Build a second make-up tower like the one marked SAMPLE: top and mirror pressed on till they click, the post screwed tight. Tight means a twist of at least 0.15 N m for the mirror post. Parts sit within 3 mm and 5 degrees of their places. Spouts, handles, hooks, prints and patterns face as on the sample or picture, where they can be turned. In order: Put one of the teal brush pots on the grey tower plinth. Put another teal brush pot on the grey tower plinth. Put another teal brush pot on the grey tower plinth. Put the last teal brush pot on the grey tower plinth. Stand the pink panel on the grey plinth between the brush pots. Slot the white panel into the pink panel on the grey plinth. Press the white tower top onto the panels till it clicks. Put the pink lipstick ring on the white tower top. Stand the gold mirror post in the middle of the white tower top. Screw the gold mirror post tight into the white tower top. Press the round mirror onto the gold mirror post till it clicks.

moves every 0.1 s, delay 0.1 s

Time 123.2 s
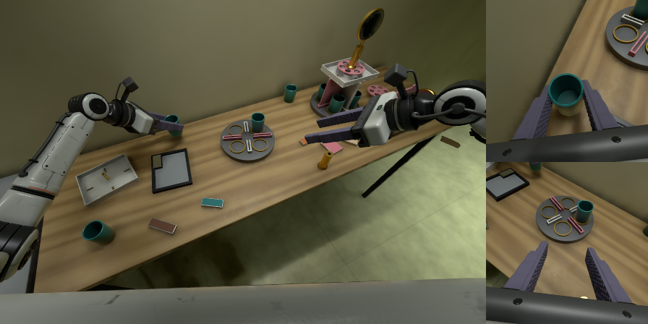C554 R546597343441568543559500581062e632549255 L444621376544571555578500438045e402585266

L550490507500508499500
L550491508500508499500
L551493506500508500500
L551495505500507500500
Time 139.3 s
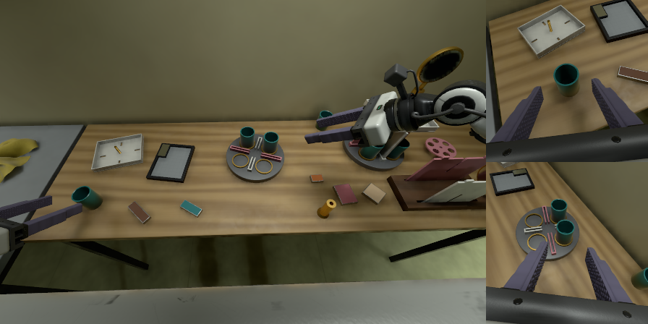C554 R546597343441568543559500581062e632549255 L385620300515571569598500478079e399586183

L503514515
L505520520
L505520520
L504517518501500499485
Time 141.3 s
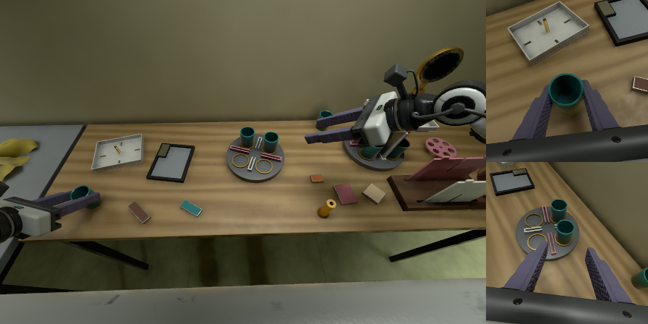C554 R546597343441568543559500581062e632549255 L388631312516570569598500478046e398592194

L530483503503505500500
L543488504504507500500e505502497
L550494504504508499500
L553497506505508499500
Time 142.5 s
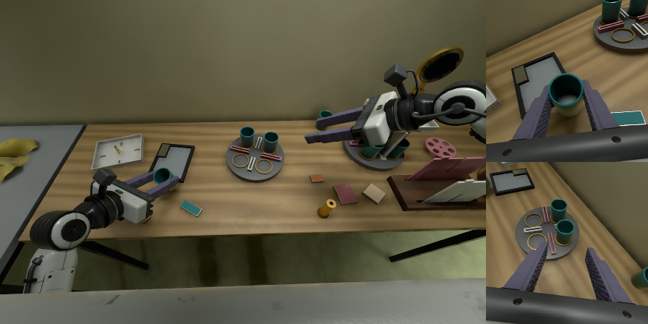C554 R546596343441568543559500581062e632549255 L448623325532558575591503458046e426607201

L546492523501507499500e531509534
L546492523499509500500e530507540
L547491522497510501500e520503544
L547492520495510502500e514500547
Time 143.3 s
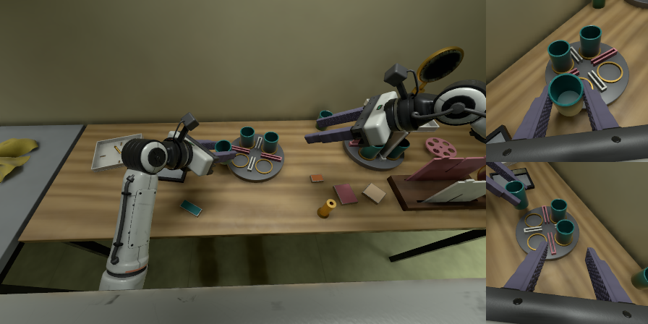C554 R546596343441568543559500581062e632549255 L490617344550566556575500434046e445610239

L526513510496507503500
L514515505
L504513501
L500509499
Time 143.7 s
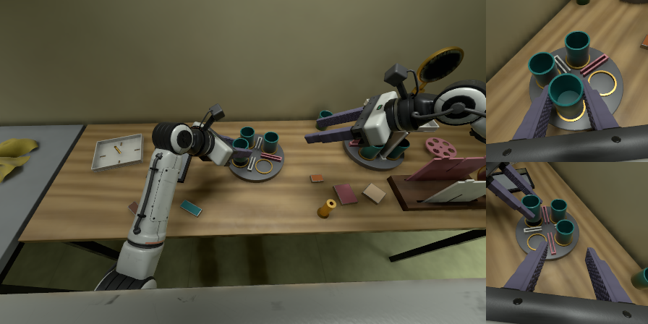C554 R546596343441568543559500581062e632549255 L500622348552571549569499428046e449606249

hold
hold
hold
L499502500
L499505500
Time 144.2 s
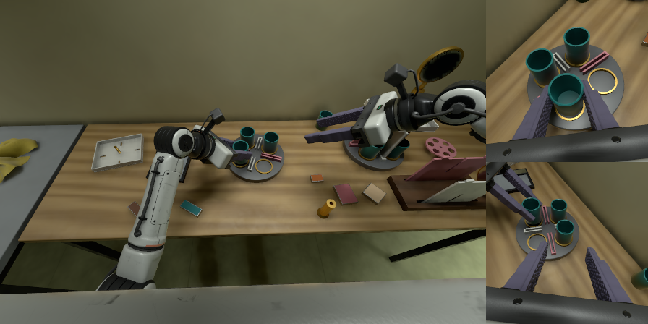C554 R546596343441568543559500581062e632549255 L500623348552570549569499428046e449607248

L499506500
L499506500
L499506499
L500506499
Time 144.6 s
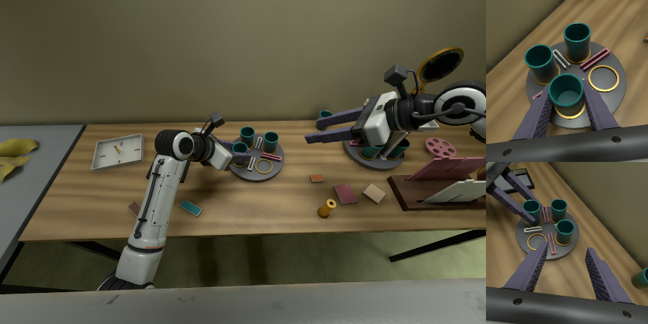C554 R546597343441568543559500581062e632549255 L500626348552570549569499428046e448607247

hold
L500501500
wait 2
L500501500499500500516
hold
L500501500500500500500
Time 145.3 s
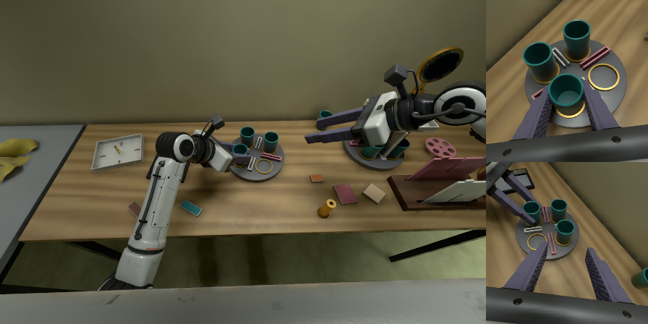C554 R546596343441568543559500581062e632549255 L500627348552570549569499428046e448607247

hold
hold
hold
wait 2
R502501503500502500500 L497495497
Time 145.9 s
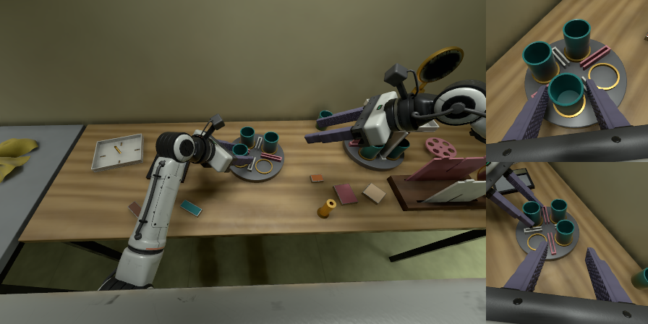C554 R546596343441568543559500581062e632549255 L500627348552570549569499428062e448607247

R503503506500505499500 L492490493
R506506510499509499500 L485483488
R509507515498514499500 L479475485
R511508519498517498500 L473471487500501500500e483500502
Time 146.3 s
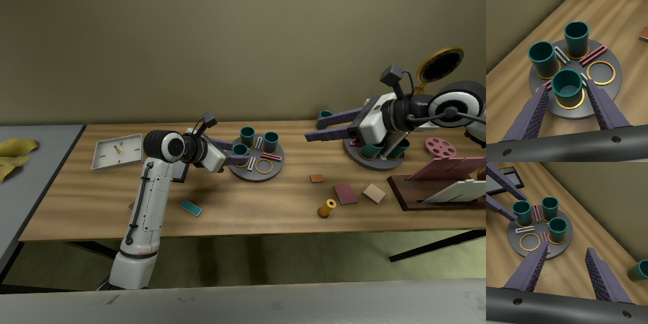C554 R549598347446569548567500574062e632549256 L495621344552570549569500428062e447608245

R511509520498517498503 L467469493500502500500e479498509
R512510520498518498500 L462468497501502499500e478495513
R513510520498519498511 L461468499501502499500
R513510520498519499500 L463470499500502499500
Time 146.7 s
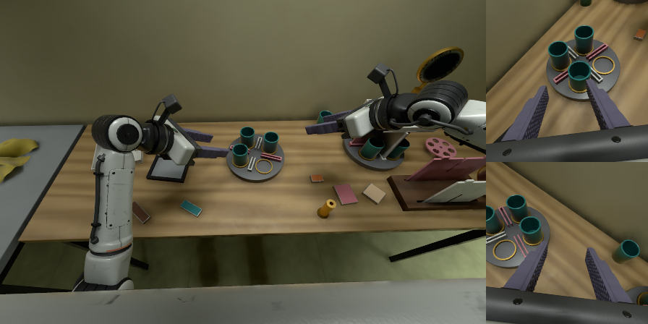C554 R554602356463572558584500554062e629552260 L480608340553569549568500426062e438607248

R513510520498518499512 L467473500500502499500
R513510519498518499500 L476481500501502500500
R513510519498518499500 L485489500
R512510518497518499500 L493495500
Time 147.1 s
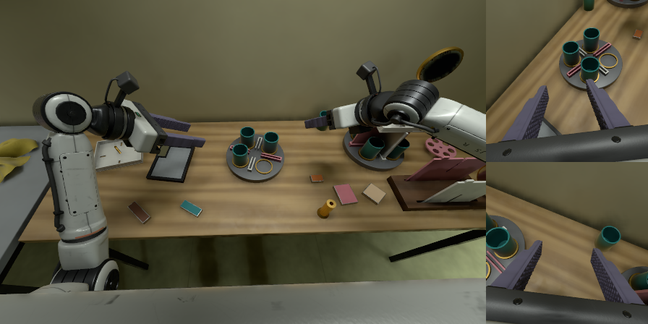C554 R559607365481575564596500528080e625557266 L467597340555568548565500424062e431604254

R512509518497518499500
R512510518498518499500
R512510517498518500500
R512510517498518500500
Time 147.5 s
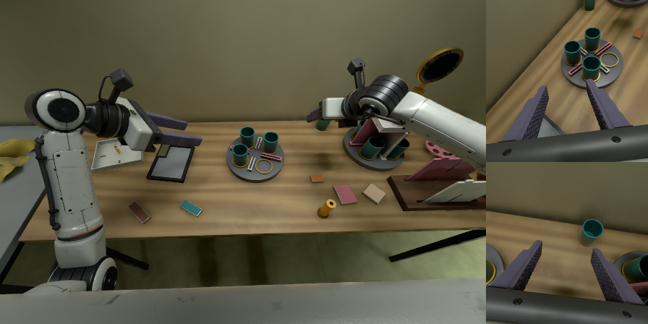C554 R564612373499578563600500501080e617562274 L466597340555568548565500424062e430604255

R512509517498518500500
R512509517497518500500
R512509517497518500500
R511509516498517500500
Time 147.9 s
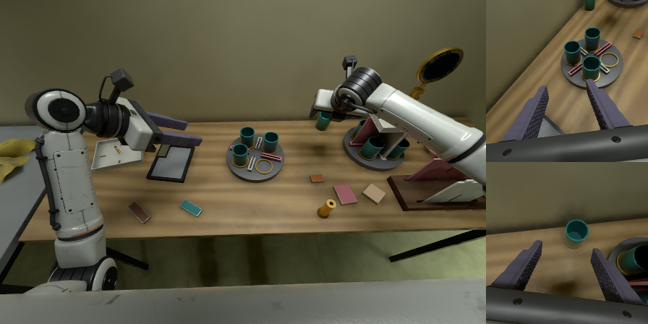C554 R570616381516580557596500473080e607565282 L466597340555568548566500424062e430604255

R509508513498515501500
R507506509499511501500
R504503506500506500500
hold
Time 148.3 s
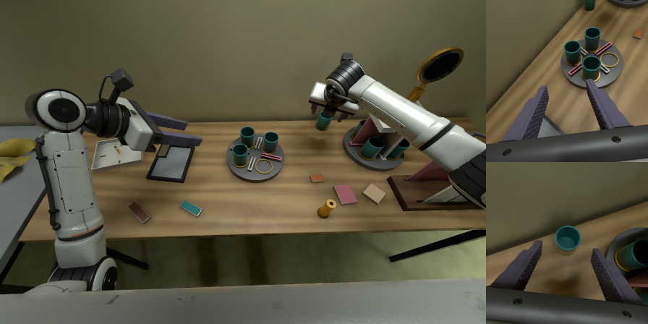C554 R573619386526582551589500455080e598566288 L466597340555568548566500424062e430604254

R500500500500501500500
hold
R500500500
R500501501
R502504503
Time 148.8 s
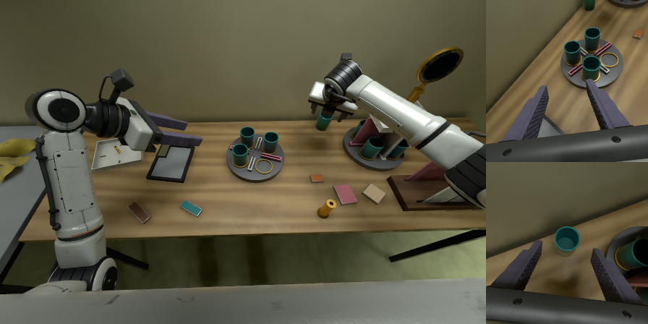C554 R573619386527582551588500453080e597566289 L466597340555568548565500424062e430604254

R503509506
R505517510
R507523514
R507524514501499500500
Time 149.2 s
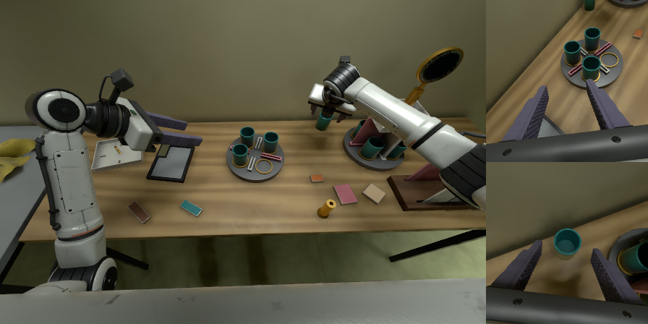C554 R575623389527582550588500453080e594566290 L466597340555568548565500424062e430604255

R506521513501499500485
R505515509
R504509506
R502504503
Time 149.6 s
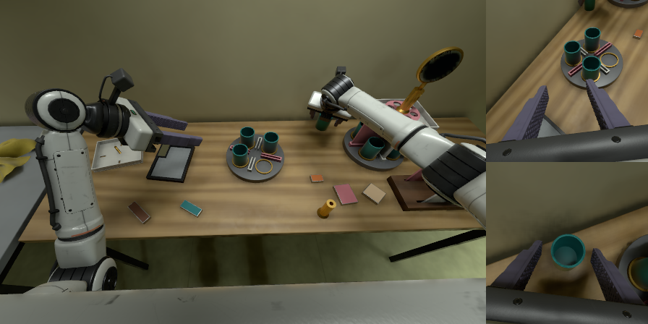C554 R578632394526582551589500454080e589568291 L466597340555568548565500424062e430604254

hold
hold
R500500500500500500474
R500500500
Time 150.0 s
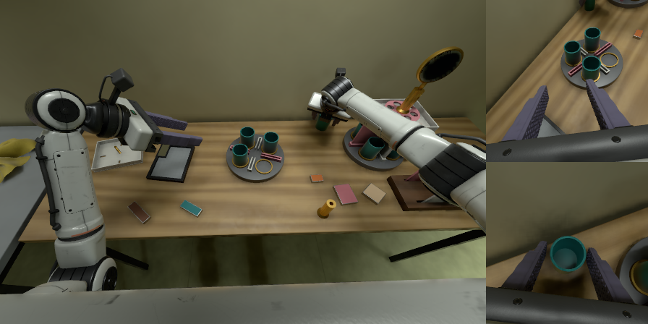C554 R578633395526582551589500454065e589568292 L466597340555568548565500424062e430604254

hold
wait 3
R500494500
R499486499
R493477494500498500500
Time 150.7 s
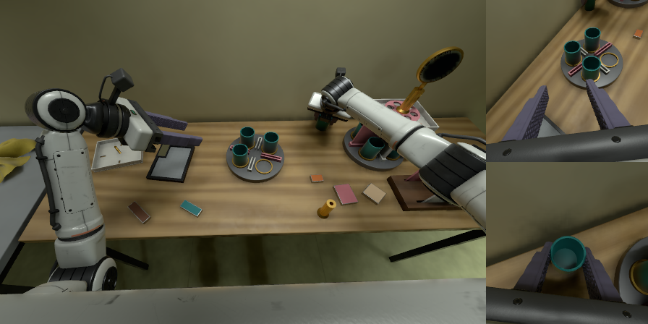C554 R578633395526582551589500454048e589568292 L466597340555568548565500424062e430604254

R485472488500496500500
R476469481500495500500
R470469476500493500500
R467472473499493500500
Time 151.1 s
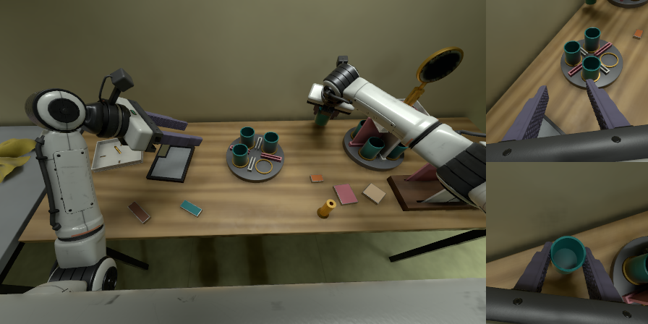C554 R572621390524581553591500459048e595566290 L466597340555568548565500424062e430604254

R466475471499493500500
R465477469499493500500
R464481467499493500500e504496500
R464486465499494500500
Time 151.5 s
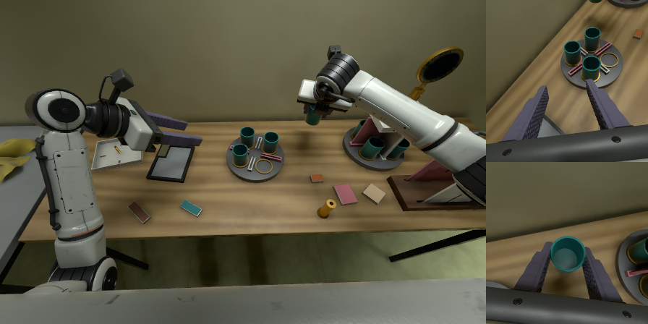C554 R557609377518582555595500469048e599565288 L466597340555568548565500424062e430604254

R464490464499494500500
R462496463499494500500
R460502464499493500500e490501505
R460509467499492500500e490499506
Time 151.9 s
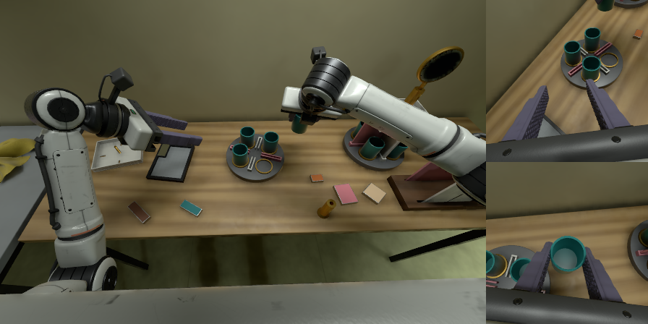C554 R541604361513582556598500478048e598565289 L466596340555568548565500424062e430604255

R461515470500492500500e487504505
R462522474500492500500
R466527478500491500500
R475529485500493501500
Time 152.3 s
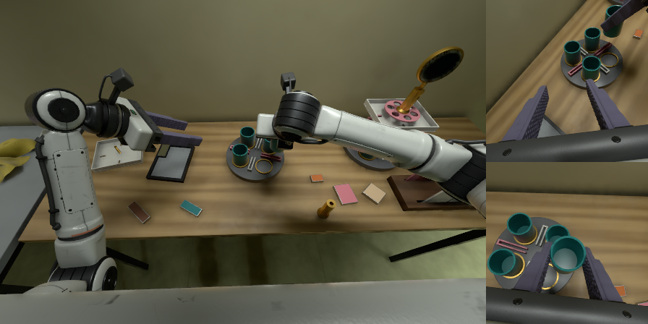C554 R524611347506582557600499490048e592567291 L466596340555568548565500424062e430604255

R486528491500496501500
R494522496
R498515499
R500509500
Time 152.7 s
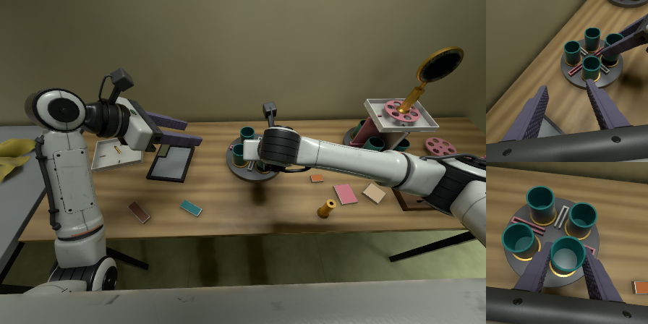C554 R517622343502581558600500497048e589573289 L466596340555568548565500424062e430604255

hold
hold
hold
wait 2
R500499500
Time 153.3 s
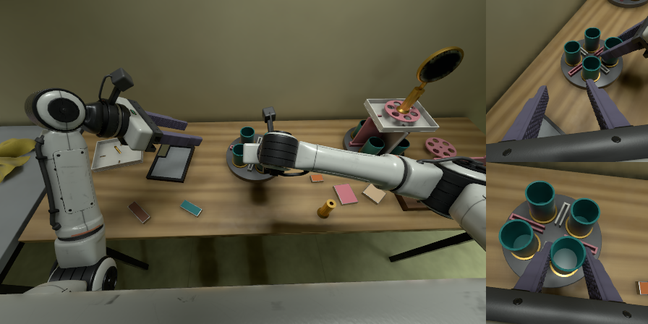C554 R517624343502582558600500497048e589574288 L466596340555568548565500424062e430604255

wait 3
R500502500
R500504500
R500506500
R500507500
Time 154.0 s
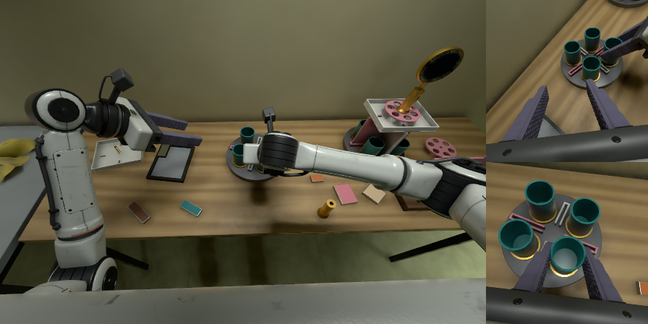C554 R517625343502582558600500497048e589574288 L466596340555568548565500424062e430604255

R500506500
R500505500
hold
hold
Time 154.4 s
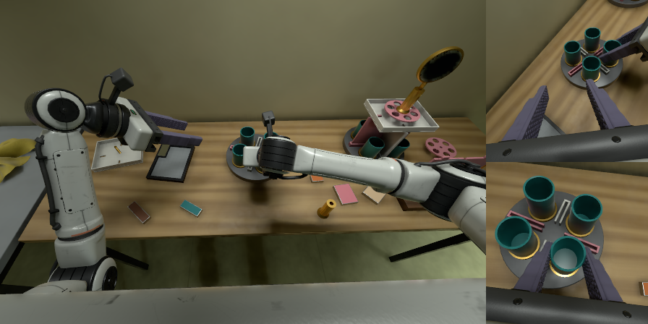C554 R517627343502581558600500497048e589575287 L466596340555568548565500424062e430604255

hold
R500500499
R500498499
hold
R500500499
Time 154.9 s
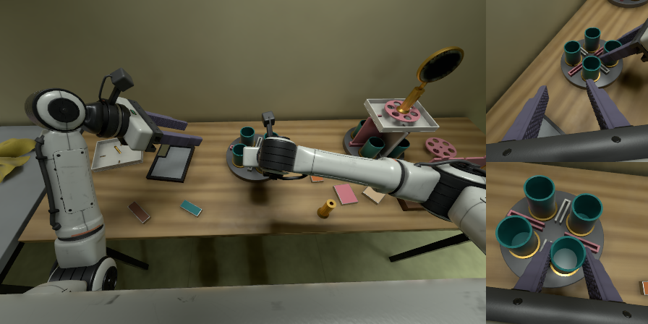C554 R517627342501582558600500497048e589575287 L466597340555568548565500424062e430604255

R500502499
R500503500
R500503500499500500500
hold
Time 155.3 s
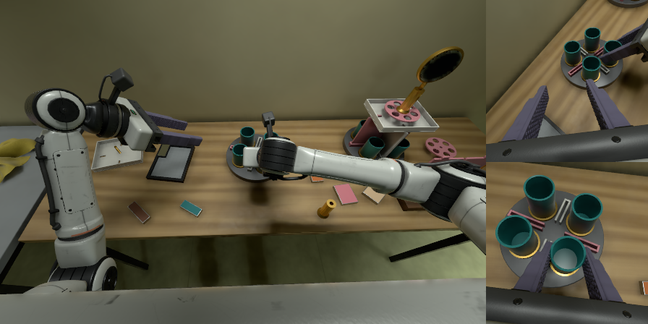C554 R517628342502582558600500497048e589575287 L466596340555568548565500424062e430604255

hold
R500501500500500500515
hold
hold
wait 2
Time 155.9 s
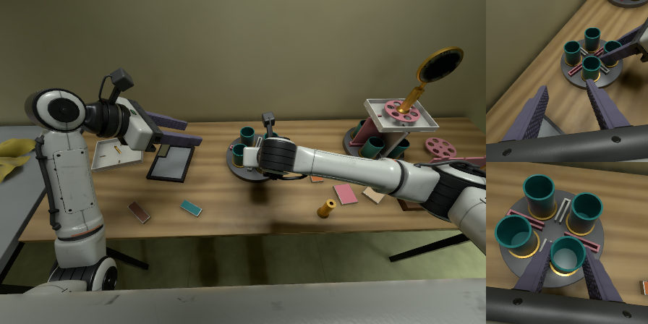C554 R517628342501582558600500497048e589575287 L466596340555568548565500424062e430604255

hold
R499499500
hold
hold
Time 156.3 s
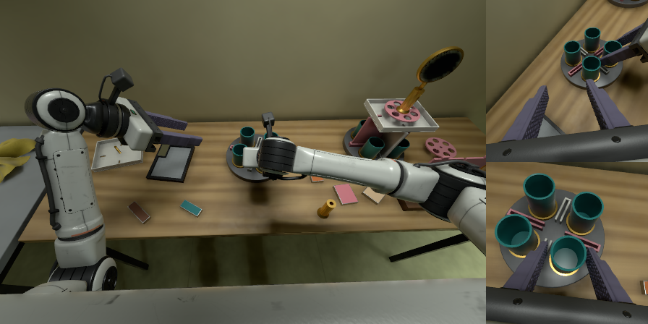C554 R516628342501582557600500497063e589575287 L466596340555568548565500424062e430604255

hold
R500495497
R500488493
R503480486500501500500e504491504
R507474482500503500500e508480509
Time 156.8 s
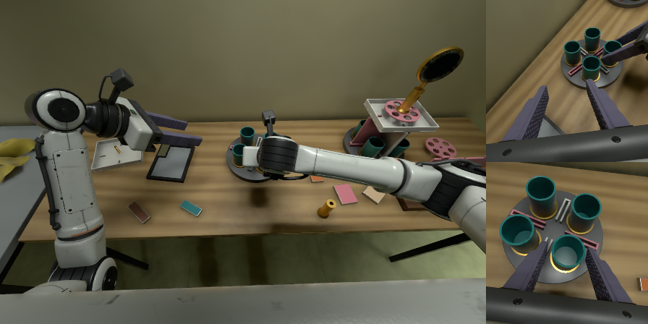C554 R517624340501582557600500497063e589575287 L466596340555568548565500424062e430604255

R523475485499508500500e516470509
R541481489498513500500e525466504
R550487492497516500500e529475496
R553490495497518500497e527486489
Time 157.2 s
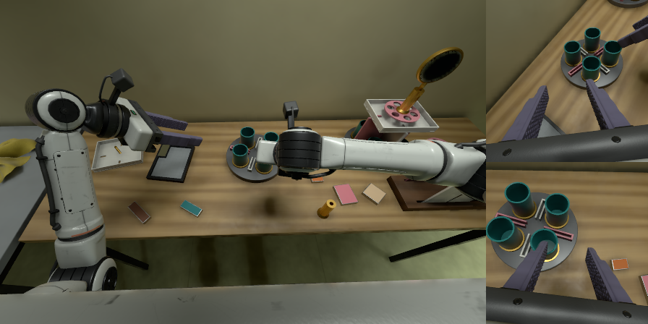C554 R529615334509583556599500483063e596563290 L466597340555568548565500424062e430604254

R553491496498518500500
R554493496498518500500
R554495497499518500500
R553495498499518500481
